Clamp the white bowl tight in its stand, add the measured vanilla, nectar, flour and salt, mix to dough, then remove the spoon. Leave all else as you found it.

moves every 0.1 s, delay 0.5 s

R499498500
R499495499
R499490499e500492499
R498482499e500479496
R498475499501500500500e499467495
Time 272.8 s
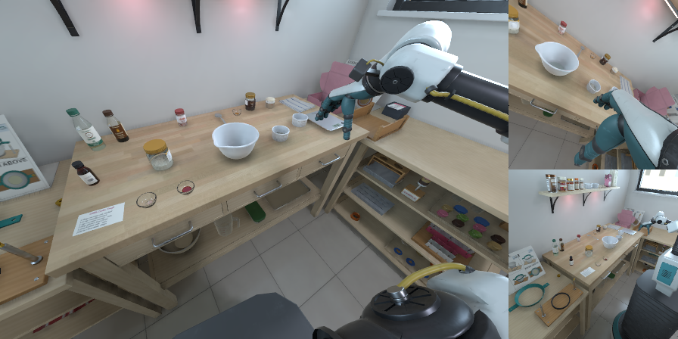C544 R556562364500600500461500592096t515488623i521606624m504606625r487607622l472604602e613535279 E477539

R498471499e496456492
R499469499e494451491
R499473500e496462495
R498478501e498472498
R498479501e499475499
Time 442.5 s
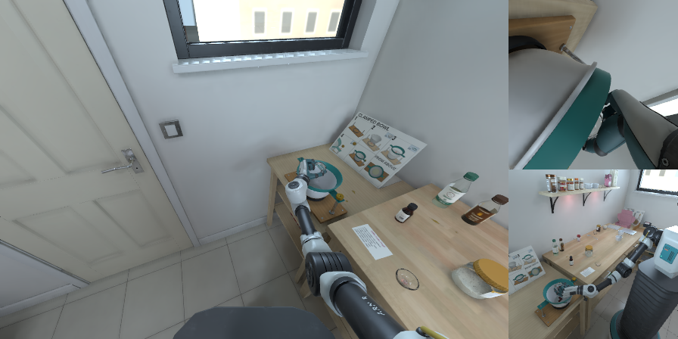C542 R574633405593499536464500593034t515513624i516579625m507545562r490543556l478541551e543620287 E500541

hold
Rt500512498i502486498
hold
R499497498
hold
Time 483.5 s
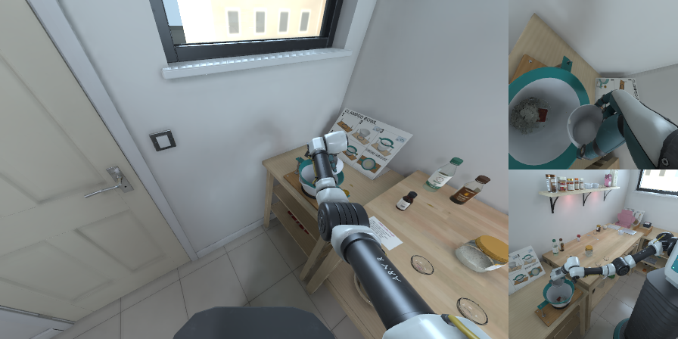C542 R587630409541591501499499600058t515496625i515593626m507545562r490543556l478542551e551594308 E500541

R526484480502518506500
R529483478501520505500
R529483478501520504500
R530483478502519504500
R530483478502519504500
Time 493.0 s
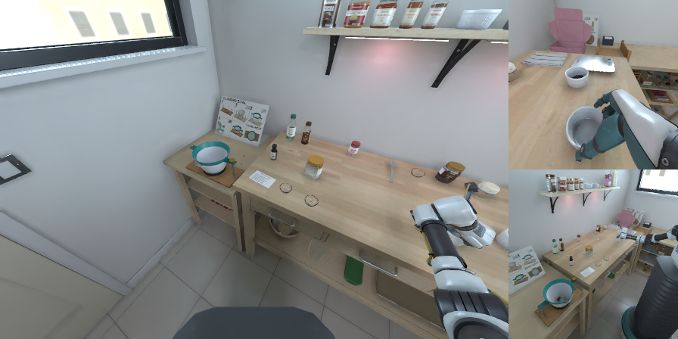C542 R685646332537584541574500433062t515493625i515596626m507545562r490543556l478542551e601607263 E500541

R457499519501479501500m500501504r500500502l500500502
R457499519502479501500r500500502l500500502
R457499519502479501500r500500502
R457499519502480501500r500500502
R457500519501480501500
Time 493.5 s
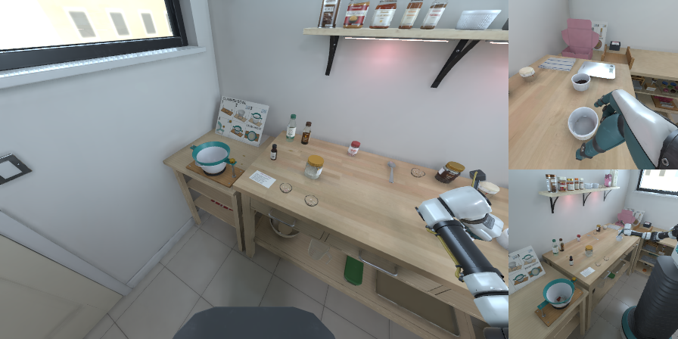C542 R673631333530583547583501445061t515495625i515599626m507543570r490540562l478540555e610602249 E500541

R456500520501479501500
R457499520502479501500
R457499520502480501500
R457499520502479501500
R457499520502479501500
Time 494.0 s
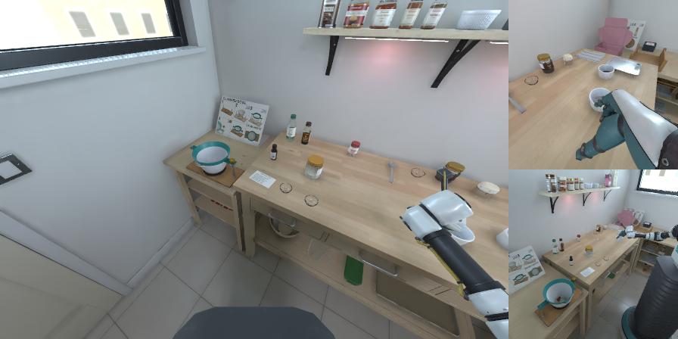C542 R651631343511582556597503477062t515495625i515599626m507544574r490540565l478539559e612601241 E500541

R457499520502480500500
R457499520502480500500
R457499521502479501500
R457500521501479501500
R457500520501480501500
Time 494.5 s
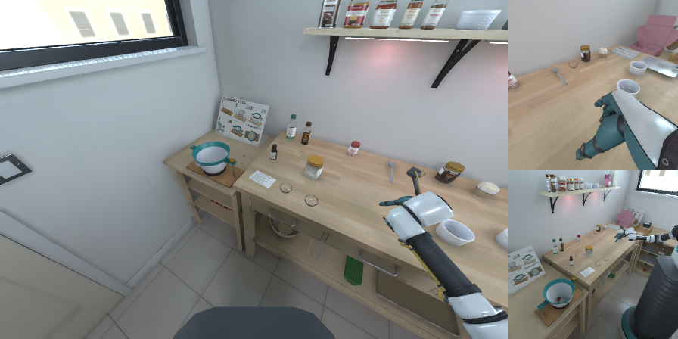C542 R629632353489581558599504513062t515495625i515599626m507544574r490540566l478539559e607608241 E500541

R457499520502480500500
R457499521502480500500
R457499521502480501500
R456499521501479501500
R457499520501479501500
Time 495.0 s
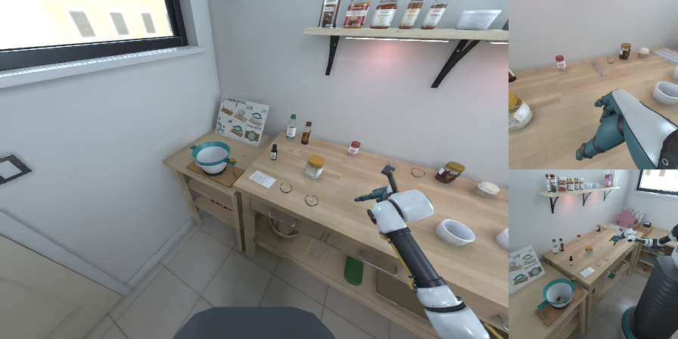C542 R606632362468579552588504548062t515495625i515599626m507544574r490540566l478539559e597618247 E500541

R457498521502480500500
R457499521502480500500
R456499521502480501500
R456499520502480501500
R457502519501480500500
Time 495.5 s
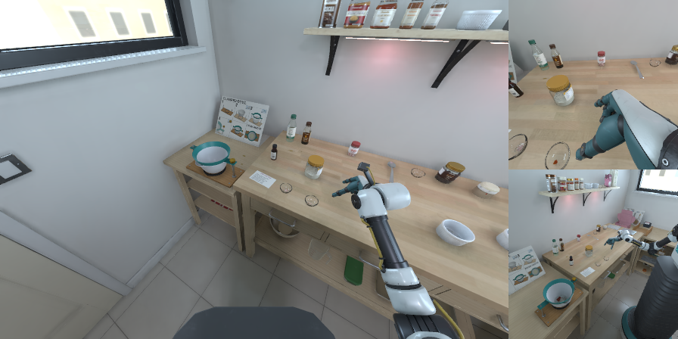C542 R584632372450577540566503575062t515495625i515599626m507544574r490540566l478539559e584624259 E500541

R460505518501482500500
R470513513501486500500
R482518507501492500500
R492518502501496500500
R497511500
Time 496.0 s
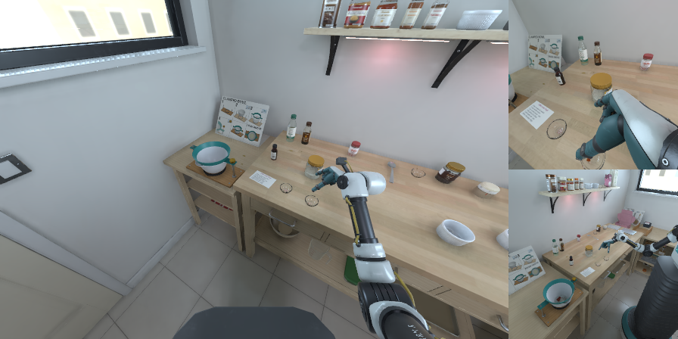C542 R562633382438576522535502594062t515495625i515599626m507544574r490540566l478539559e570624273 E500541

R499505499
hold
hold
hold
hold
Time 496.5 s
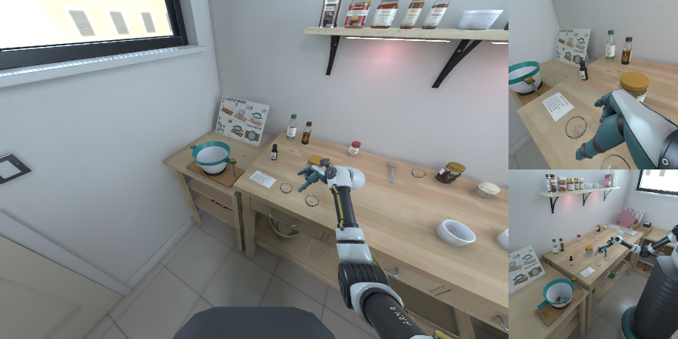C542 R549640388435575509514500599062t515495625i515599626m507544574r490540566l478539559e562622281 E500541

R494504502t500503500i500498500
R488511505500501500500
R481517506t500502499i500498499
R478520506t500502499i500497499
R479520504t500501500i500498500
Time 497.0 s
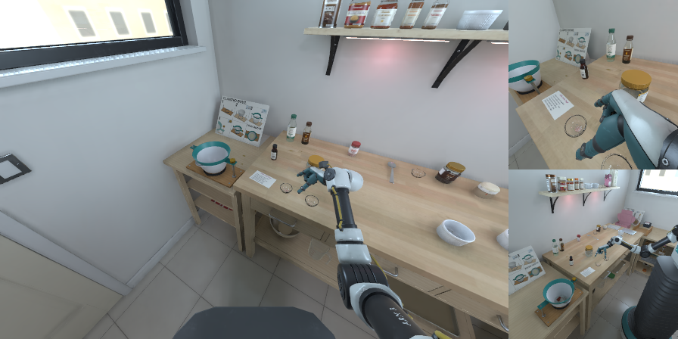C542 R549642388435575509514500599062t515495625i515599626m507544574r490540566l478539559e562622281 E500541

R483517502t500509501i500491501m500500499r500500499
R488512500t500501500i500499500m499500500r500500501
R492507500
Rm500500501r500500501
Rt500499500
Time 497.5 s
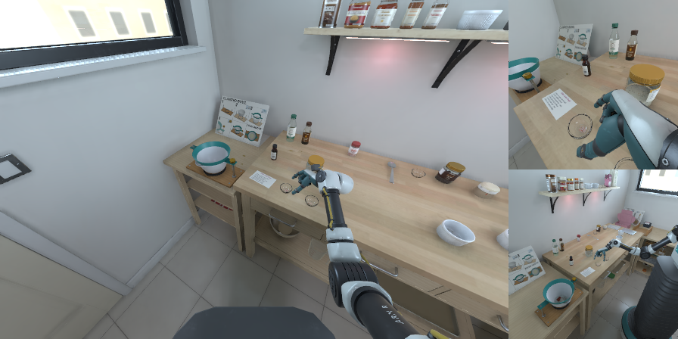C542 R542648390435575510515500599056t515498624i515595625m507544574r490540566l478539559e556622283 E500541

hold
hold
hold
R499499499
R500499499
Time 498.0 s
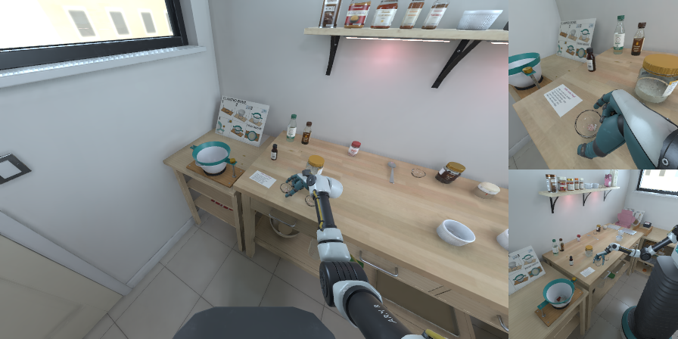C542 R537654391435575510515500599053t515500624i515593625m506544574r490540567l478539559e552623283 E500541

hold
hold
hold
Rt500508500i500490500
Rt500511500i500487500
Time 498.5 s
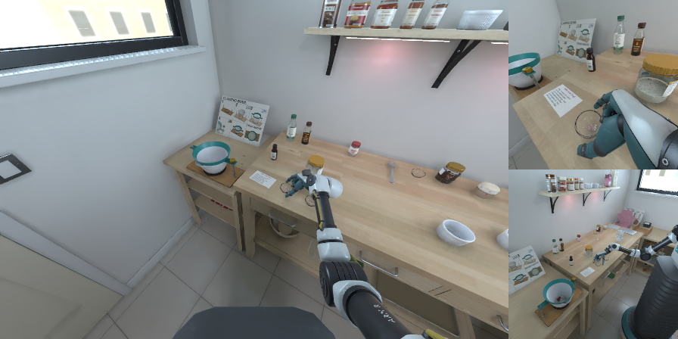C542 R537654391435575510515500599053t515500625i515593625m506544574r490540567l478539559e552623283 E500541

Rt500510500i500488500
Rt500510500i500490500
Rt500509500i500495500
Rt501500500i501497500r500500499
Rt501504499i501493499m500500498r500500498l501500499
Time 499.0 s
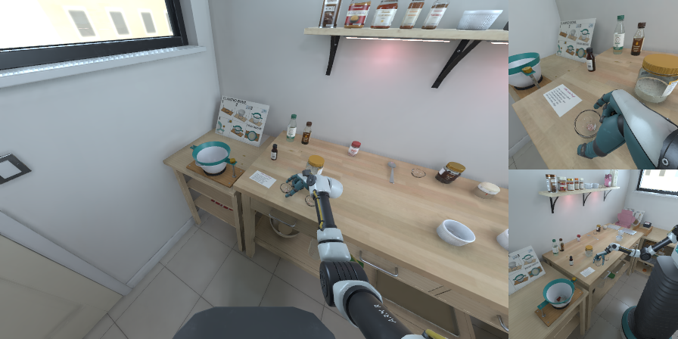C542 R537655391435575510515500599050t515502625i515591625m506544574r490540567l478539559e552623283 E500541

Rt501509499i502488499m500500497r500500497l501500497
Rt500511499i501489499m500500497r500500497
Rt500514499i501487499m500500497r500500497l500500497
Ri501487498m500500497r500500497
Rt501514499m500500497r500500497l500500498
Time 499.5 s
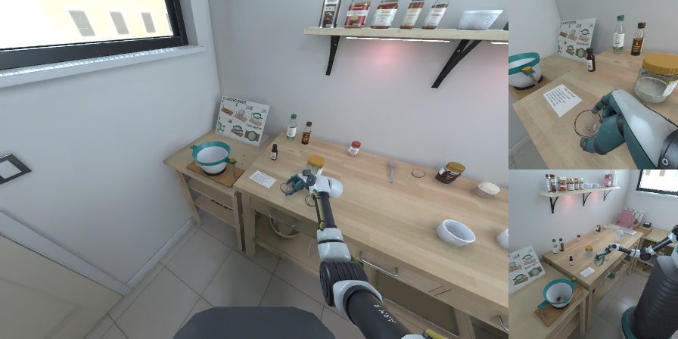C542 R537655391435575510515500599035t515512625i515580625m506544574r490540566l478539559e552623283 E500541

Rm500500497r500500497l501501498
hold
Rm500500497r500501497l500501498
hold
Rm500500497l500501498
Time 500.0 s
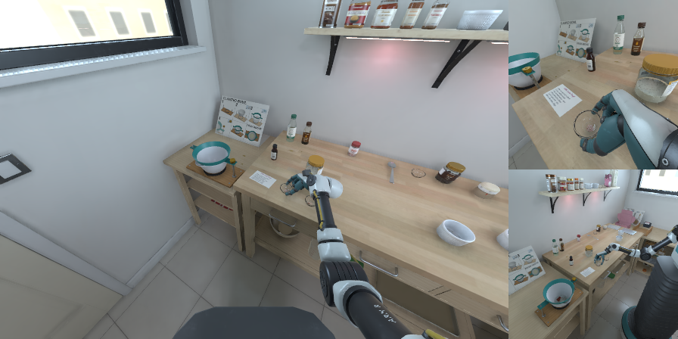C542 R537655391435575510515500599034t515512624i515578626m506544570r490540562l479540555e552623283 E500541

Rm500501498r499501499l500501499
hold
hold
R499490499t502514498m500500499r500501499
R499480499
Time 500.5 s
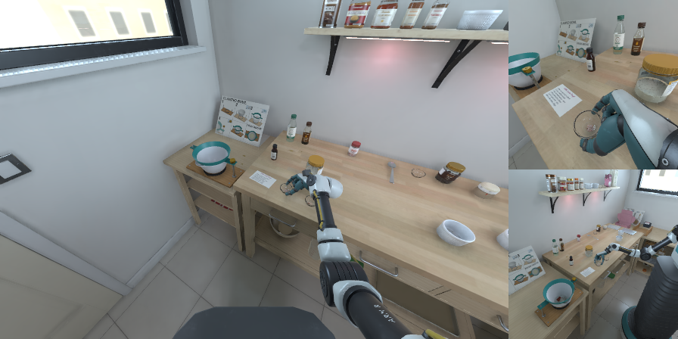C542 R537655391435575510515500599034t515511625i515577625m506544565r491541558l479541552e552623283 E500541

R499470499
R499463499
R499460499
R499460499
R499466499
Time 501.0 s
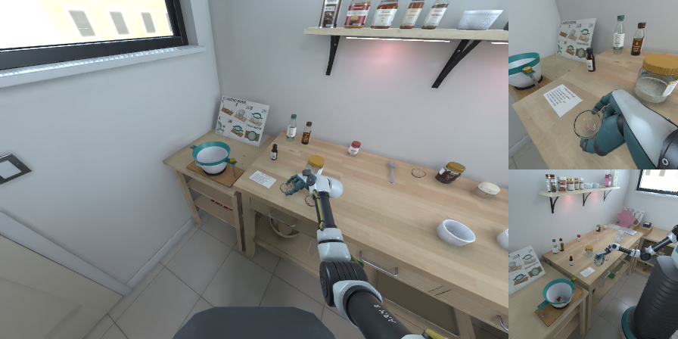C542 R537654391435575510515500599034t515512624i515578625m506545563r490542556l478542551e552623283 E500541

R499472499
R499481499
R499487500
R499494499
hold
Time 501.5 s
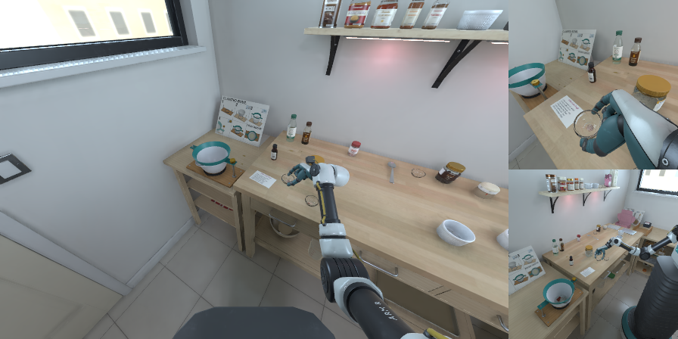C542 R537637391435575510515500599034t515512624i515578625m506545562r490542556l478542551e552621285 E500541

hold
R499498499
hold
hold
B500500501
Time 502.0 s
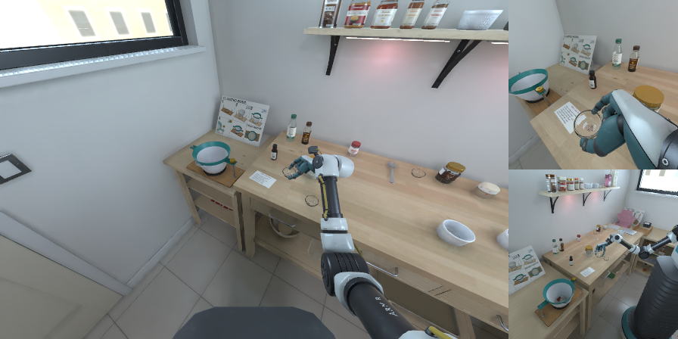C542 R537628391435575510515500599034t515512624i515578625m506545562r490542556l478542551e553619287 E500541

B503500507
B507501519
B512503532
B517504544
B521504553
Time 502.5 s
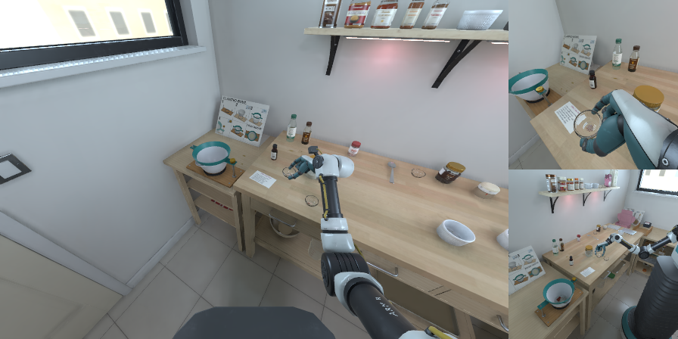C542 R537628391435575510515500599034t515512624i515578625m506545562r490542556l478542551e553620287 E500541

B524505562
R499499500 B527506570
B528506573
B529507576
B528507576
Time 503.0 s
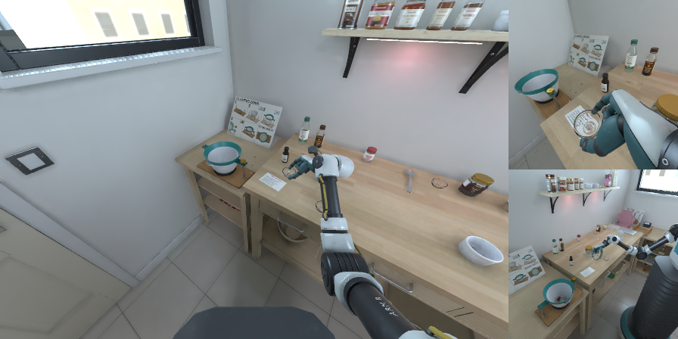C542 R537628392435575510515500599034t515512624i515578625m506545562r490542556l478542551e552620288 E500541

B527506573
B526506568
B524505562
B520504553
B516503543
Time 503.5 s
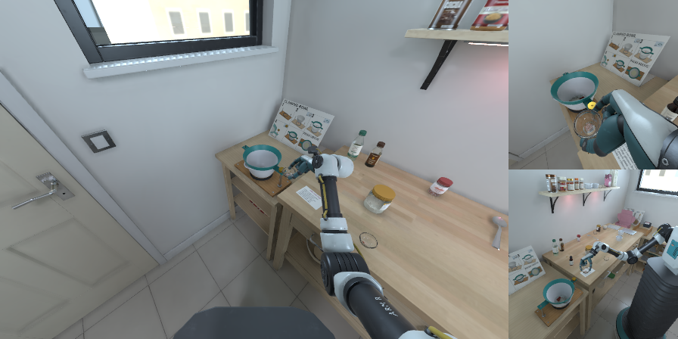C542 R537629391435575510515500599034t515512624i515578625m506545562r490542556l478542551e552619287 E500541

B512502531
B507501519
hold
hold
hold
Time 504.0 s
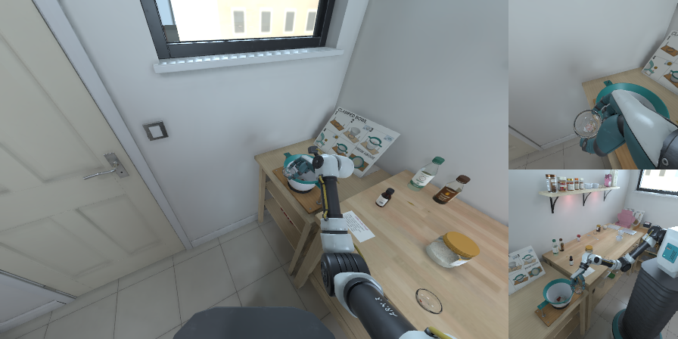C542 R537629391435575510515500599034t515512624i515578625m506545562r490542556l478542551e553620286 E500541

hold
hold
hold
hold
hold
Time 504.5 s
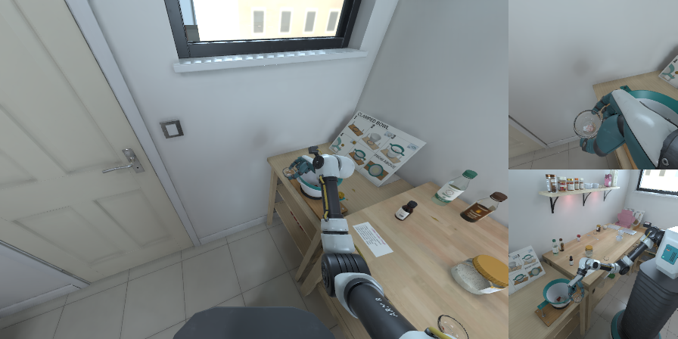C542 R537628391435575510515500599034t515512624i515578625m506545562r490542556l478542551e553620286 E500541

hold
R509499502500502500500t501513499i501487498r500501500
R521500506500505500500
R535501511500509500500
R546502514500512500500
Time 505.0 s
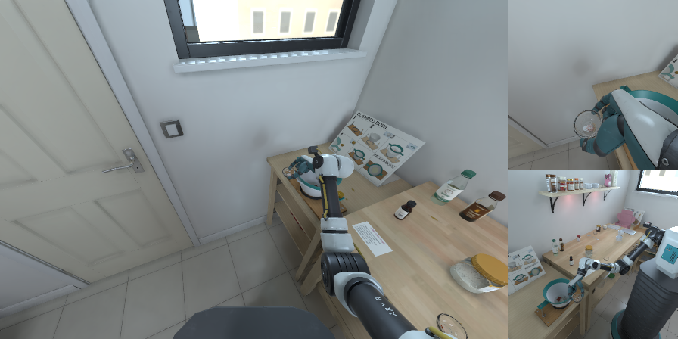C542 R537628391435575510515500599034t515512624i515578625m506545562r490542556l478542551e553619287 E500541

R552502516500513500500
R554502517501513499500
R554503517501514499500
R553502516500513498500
R543501513497508492500
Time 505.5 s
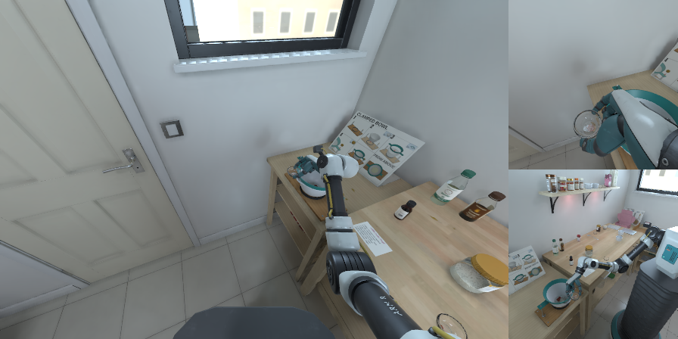C542 R545629394435575514521500598034t515512624i515578625m506545562r490543556l478542551e557618288 E500541

R531499510493502485500
R515498506490496479500
R504496503490492477500
R499497502490490476500
R498497502490489475500
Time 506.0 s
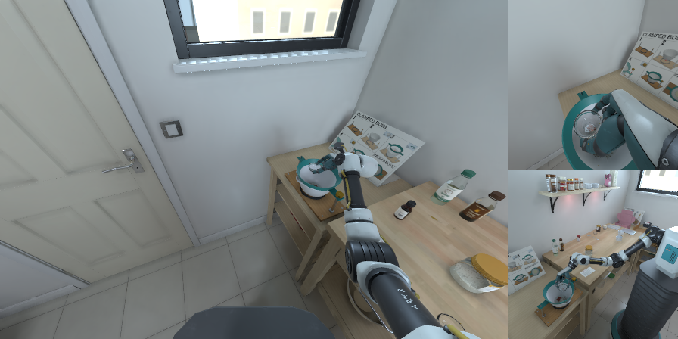C542 R573632404441575528543500590034t515512624i515578625m506545562r490543556l478542551e568611292 E500541

R497498502491489474500
R497498502492490474500
R496499501494490474500
R495498502495490474500
R494498501495490474500
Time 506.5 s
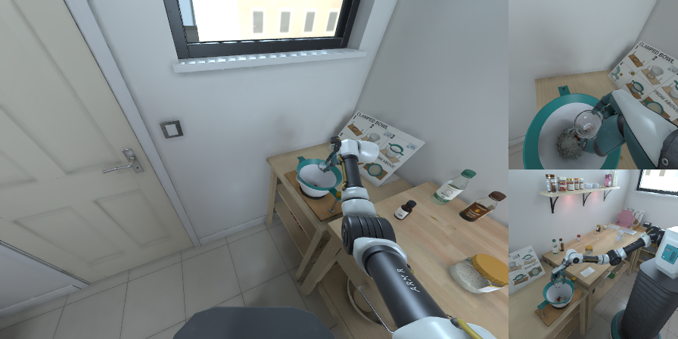C542 R583632407468594513536500593034t516512624i515578625m506545562r490543556l478542551e563599302 E500541

R494496502496490474500
R492496501497490474500
R491497501498490474500
R490498500499490473500
R490498499500490473500
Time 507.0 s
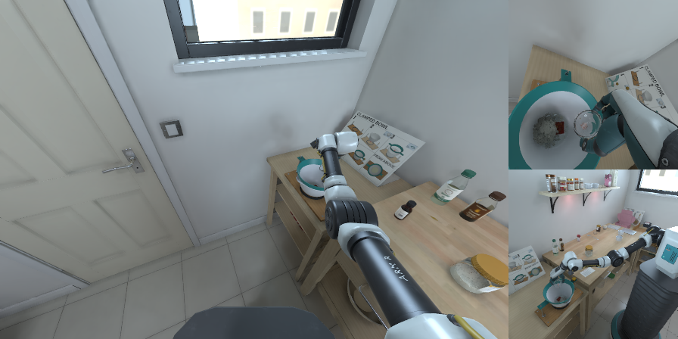C542 R584633408512599498519499598034t516512624i515578625m506545562r490543556l478542551e553592308 E500541

R489499499501490473500
R490500498502490474500t499513499
R490502497503490474500
R490502497504490474500
R491502497504490475500
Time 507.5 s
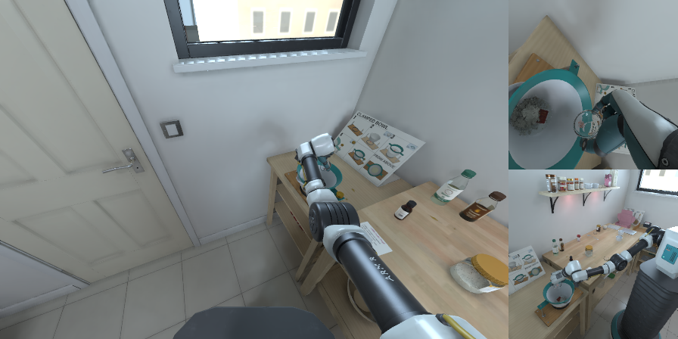C542 R582632409555583500501500600034t516512624i515578625m506545562r490543556l478542551e544596307 E500541

R492502496504491478500
R494502497504493482500
R495502497504494485500
R497501498503496489500t501514499
R498500498502497494500
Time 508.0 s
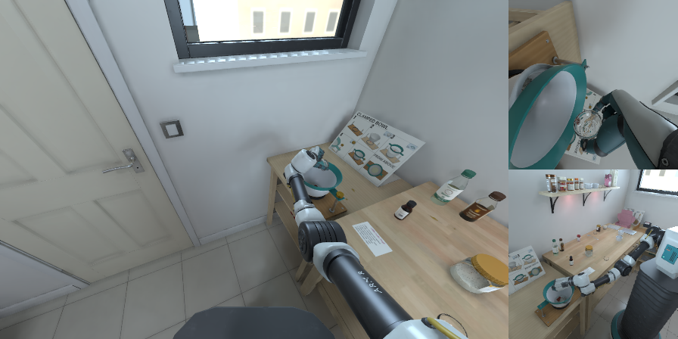C542 R578631410585550515483499599034t514512624i515577625m506545562r490543556l478542551e538607300 E500541

R498498499501499497500
hold
R499497499
hold
hold
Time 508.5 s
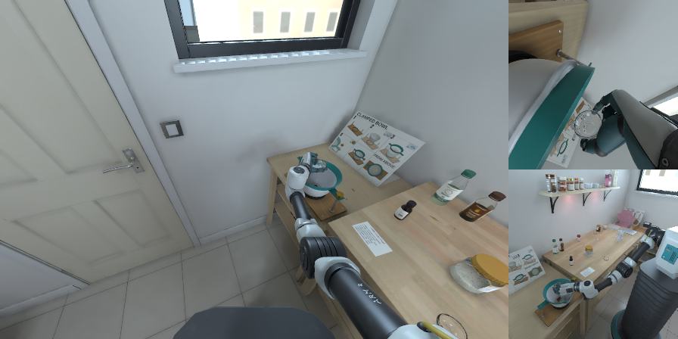C542 R576632409594521528471500596034t514512624i515577625m506545562r490543556l478542551e540613294 E500541

R501496499499502504500
R502495500498504509500
R503493501497505514500t502513499
R503494500496506517500
R504493501496507519500
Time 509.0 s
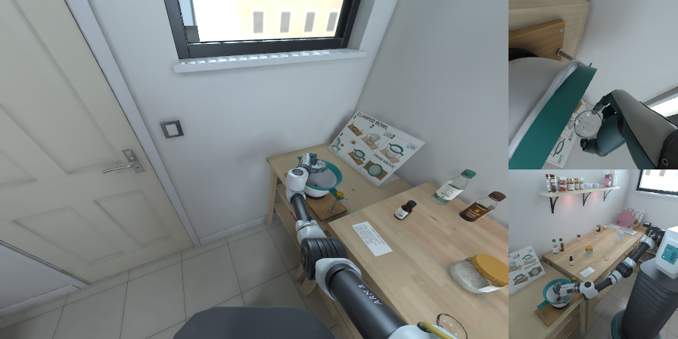C542 R576632409594519529470500595034t514512624i515578625m506545562r490543556l478542551e540614294 E500541

R504494501496508519500
R505494500497508519500
R506495499497508519500
R506495499498507519500
R506496499499507519500
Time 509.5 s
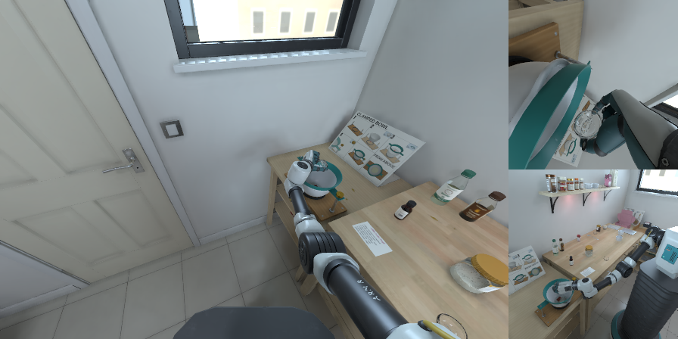C542 R577632410591536522477499597034t515512624i515577625m506545562r490543556l478542551e539610297 E500541

R506497499499508519500
R506497499499508519500
R506497498500508519500
R505498497501507519500
R506498497501507518500
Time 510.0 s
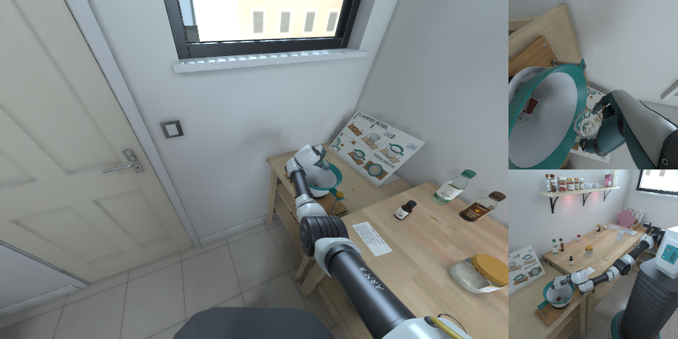C542 R580631410575565508490500599034t516512624i515577625m506545562r490543556l478542551e540602303 E500541

R505498497501507519500
R505498497502507519500
R503498497503508519500
R503497497503508518500
R501496496503507519500
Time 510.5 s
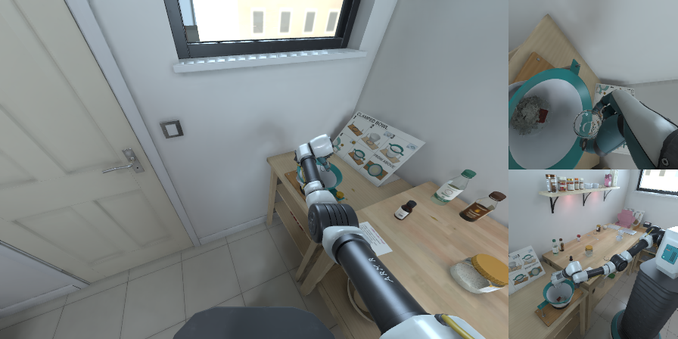C542 R582632409550587499503499600034t516512624i515577625m506545562r490543556l478542551e545595307 E500541

R499493491504507519500
R496490484505507518500t499514499
R491487476505507515500
R486485470504505512500
R482487465504505512500
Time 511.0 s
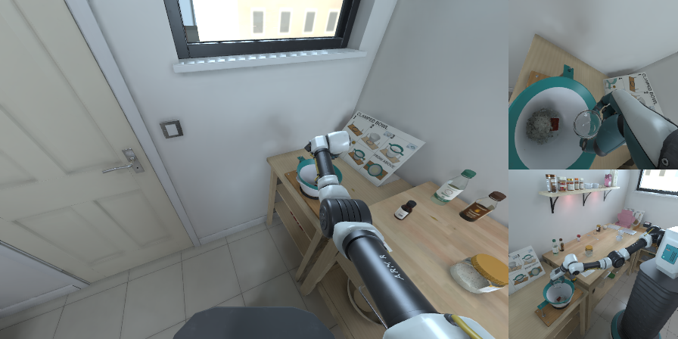C542 R583633408519598497516499599034t516512624i515577625m506545562r490543556l478542551e552592309 E500541

R479495459505506513500t501513499
R476505452506507515500
R474509447507507517500
R473510446507507517500
R473512446507507517500
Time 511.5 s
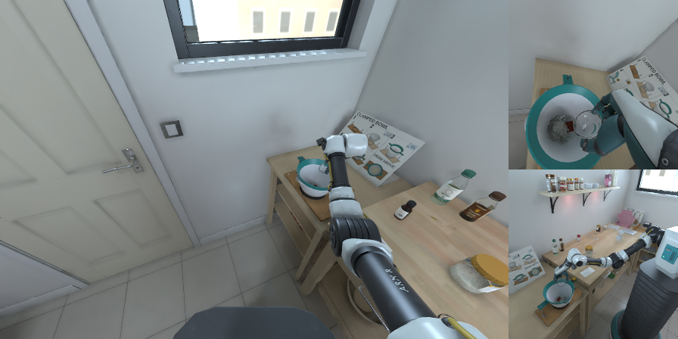C542 R580628400490599505528498596034t514512624i515577625m506545562r490543556l478542551e558604300 E500541

R473514448506506517500
R475519452506506516500t502514499
R478522458505506514500
R482523467504505511500
R487520476503503508500
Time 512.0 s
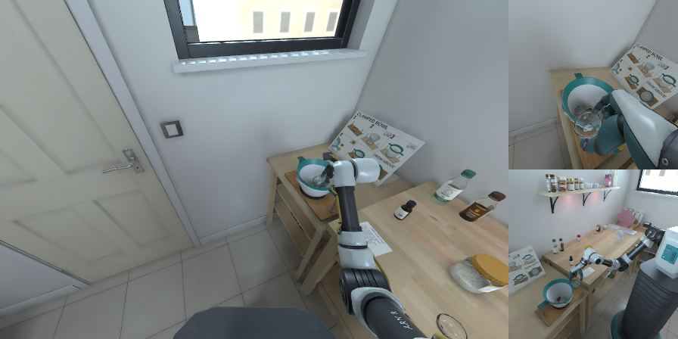C542 R567630377466592518540497592034t514512624i515577625m506545562r490543556l478542551e563625276 E500541

R491516485502502505500
R495510491501501503500
R497504496
hold
hold
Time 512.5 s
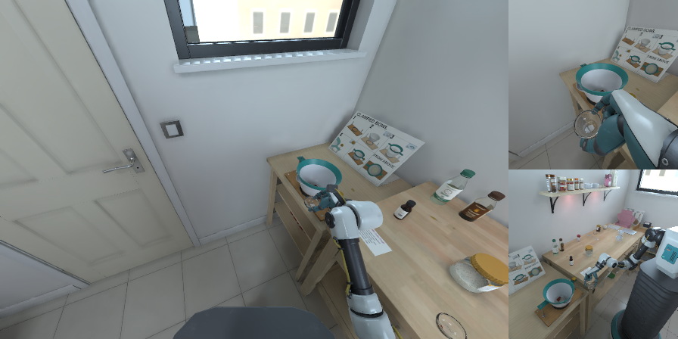C542 R556639356447579531550499587034t515512624i515578625m506545562r490543556l478542551e564636246 E500541

hold
hold
hold
R499500501
hold
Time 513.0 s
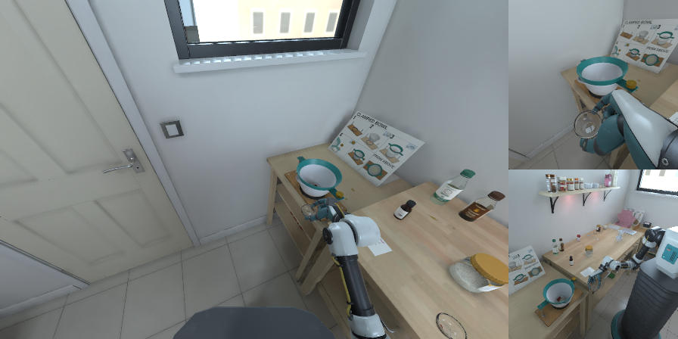C542 R553644351444575534551500586034t515512624i515578625m506545562r490543556l478542551e563637238 E500541

R498499501
hold
hold
hold
B499499499
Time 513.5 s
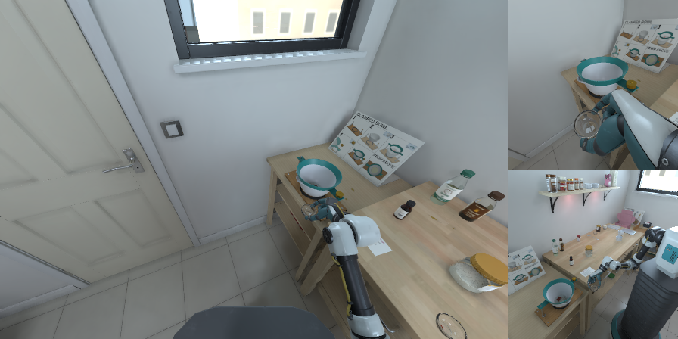C542 R553644351444575533551500586034t515512624i515578625m506545562r490543556l478542551e563637238 E500541

B496494495
B493488490
B489482485
B485477481
B481472477
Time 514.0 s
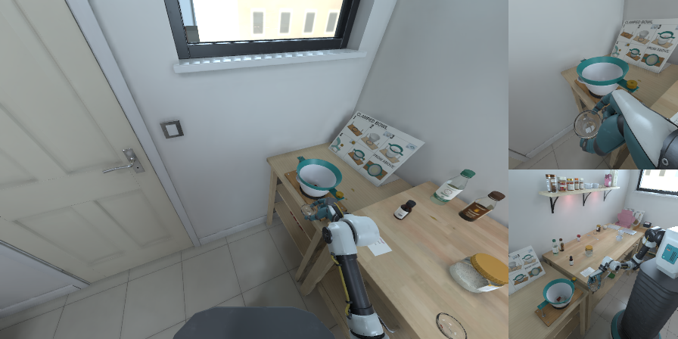C542 R553645351444575533551500586034t515512624i515578625m506545562r490543556l478542551e562637238 E500541

R500498498501500500500 B479468473
R499498499 B477466471
B477465471
B476465470
B476465470
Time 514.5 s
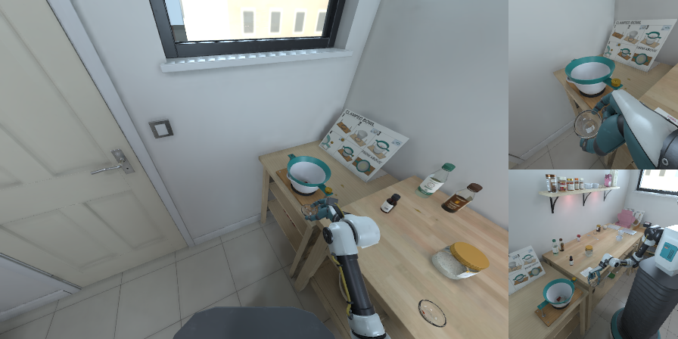C542 R554645351444576533551500586034t515512624i515578625m506545562r490543556l478542551e564636237 E500541

B478467472
B480470474
B483474478
B486478482
B490484486
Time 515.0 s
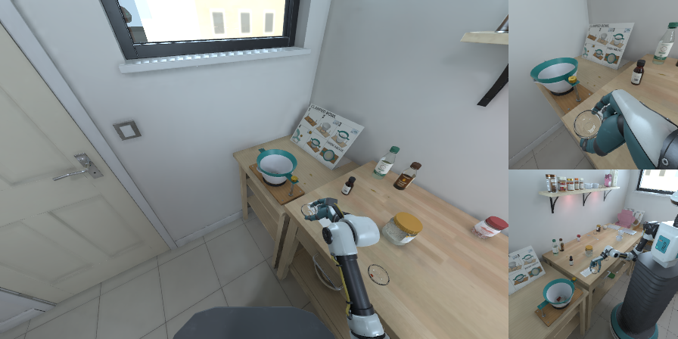C542 R553645351444575534551500586034t515512624i515578625m506545562r490543556l478542551e562637238 E500541

B493490491
hold
hold
hold
hold
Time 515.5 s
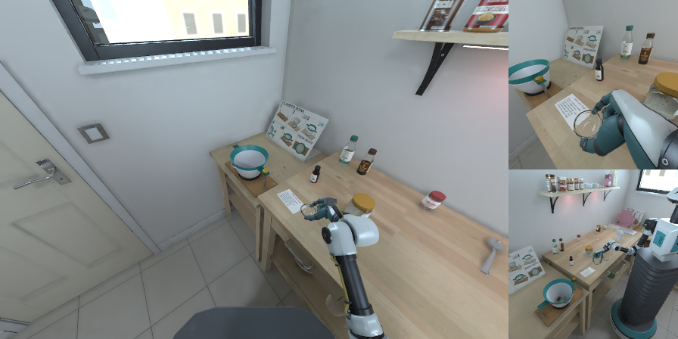C542 R553644352444575534551500586034t515512624i515578625m506545562r490543556l478542551e561637239 E500541

hold
hold
hold
hold
hold
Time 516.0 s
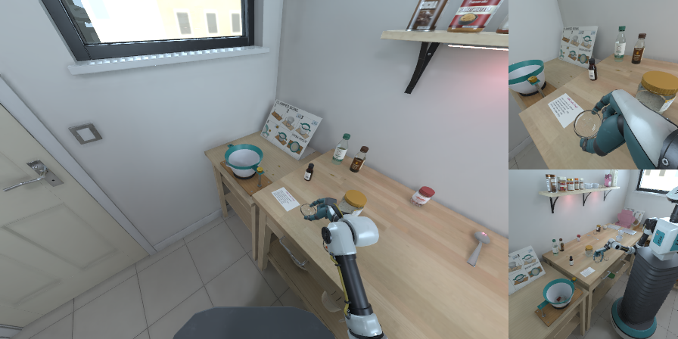C542 R553644352444575534551500586034t515512624i515578625m506545562r490543556l478542551e562637238 E500541

R498504497
R499511495500501500500
R499517495
R499517498
R499515499
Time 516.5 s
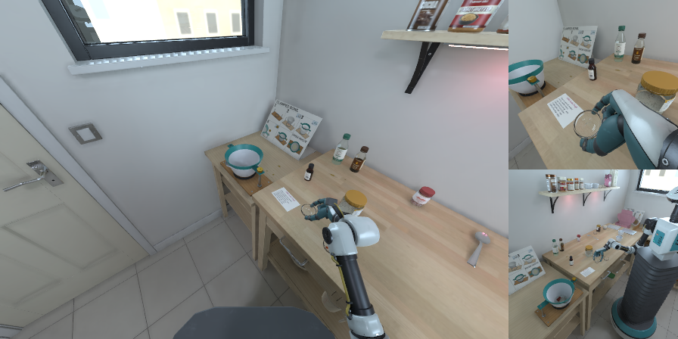C542 R553645352444575534551500586034t515512624i515578625m506545562r490543556l478542551e562637238 E500541

R499512500
R499508501
R499505500
hold
hold
